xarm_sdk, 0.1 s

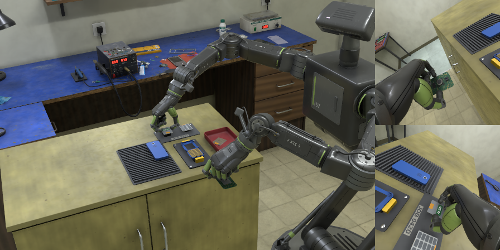R 608 -283 15, 1 23 -97, 100 -2 0, 19, tips 17 23 107, 17 69 108, 6 44 67, -10 40 60, -21 40 54. L 579 123 57, 0 -22 -97, -100 3 0, 24, tips 16 -20 107, 17 -73 108, 6 -45 65, -10 -42 57, -22 -41 52. Base. Camera 1102 1204 918, -32 -81 -49, -92 39 -5
right.set_servo_cartesian([607.6, -283.0, 15.1, 179.9, -13.4, 89.1])
right.set_gripper_position(165)
right.move_thumb(16.9, 22.7, 107.2)
right.move_index(16.9, 68.7, 108.1)
right.move_middle(6.4, 44.0, 67.1)
right.move_ring(-9.7, 40.4, 60.0)
right.move_little(-20.9, 40.5, 54.2)
left.set_servo_cartesian([578.6, 122.6, 57.1, -179.9, -13.0, -91.5])
left.set_gripper_position(215)
left.move_thumb(15.9, -19.6, 107.1)
left.move_index(16.7, -72.7, 107.8)
left.move_middle(6.1, -44.9, 64.5)
left.move_ring(-9.8, -42.3, 57.1)
left.move_little(-22.1, -41.1, 51.7)
base.move(0.0, 0.0, 0.0)

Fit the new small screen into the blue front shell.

right.set_servo_cartesian([604.9, -273.2, 29.7, 179.9, -13.4, 89.1])
right.set_gripper_position(35)
right.move_thumb(16.7, 29.3, 104.8)
right.move_index(18.1, 60.8, 105.0)
right.move_middle(6.5, 44.1, 64.1)
right.move_ring(-9.7, 41.4, 57.0)
right.move_little(-20.9, 40.5, 52.2)
left.set_servo_cartesian([578.4, 122.7, 57.3, -179.9, -12.9, -91.5])
left.set_gripper_position(79)
left.move_thumb(15.7, -23.6, 106.0)
left.move_index(17.0, -67.7, 106.6)
left.move_middle(6.1, -44.9, 64.6)
left.move_ring(-9.9, -42.2, 57.1)
left.move_little(-21.8, -41.1, 51.7)
base.move(0.0, -0.1, 0.0)
